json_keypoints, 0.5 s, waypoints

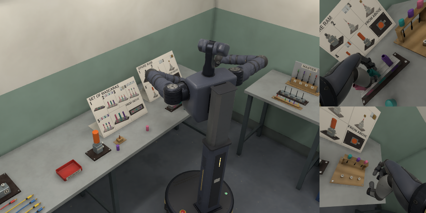R 537 -362 173, 0 0 -100, 100 0 0, 11, tips 18 29 106, 18 65 108, 6 43 74, -10 40 66, -22 39 60. L 504 -78 66, 4 -2 -100, -99 -10 -4, 13, tips 15 -33 123, 24 -60 124, 6 -62 125, -10 -43 56, -22 -42 51. Base. Camera -1287 996 1494, 72 -36 -59, -45 -89 0
{"right": {"points": [537.2, -361.3, 293.4, 522.0, -361.7, 173.4, 552.7, -361.8, 173.4], "thumb": [17.5, 28.7, 106.2], "index": [17.8, 65.3, 108.1], "middle": [6.1, 43.4, 74.4], "ring": [-9.7, 40.2, 66.1], "little": [-21.7, 38.7, 59.7]}, "left": {"points": [498.7, -76.3, 185.4, 487.5, -79.8, 64.8, 520.2, -76.4, 66.2], "thumb": [14.6, -33.1, 123.5], "index": [23.7, -60.3, 124.2], "middle": [6.5, -61.8, 124.6], "ring": [-10.1, -43.1, 55.9], "little": [-22.1, -42.1, 50.8]}, "base": [0.0, 0.0, 0.000]}

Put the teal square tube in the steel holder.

{"right": {"points": [537.4, -361.1, 293.3, 522.2, -361.5, 173.3, 552.9, -361.6, 173.3], "thumb": [18.1, 28.9, 106.9], "index": [17.8, 65.4, 108.2], "middle": [6.0, 42.8, 73.9], "ring": [-9.7, 40.3, 65.7], "little": [-21.5, 38.6, 59.7]}, "left": {"points": [498.9, -76.0, 184.9, 484.5, -79.8, 64.3, 523.6, -75.8, 65.9], "thumb": [14.7, -29.2, 123.7], "index": [23.9, -64.6, 124.6], "middle": [6.5, -65.6, 124.9], "ring": [-10.2, -43.3, 55.8], "little": [-21.7, -42.1, 50.7]}, "base": [0.0, 0.0, 0.001]}
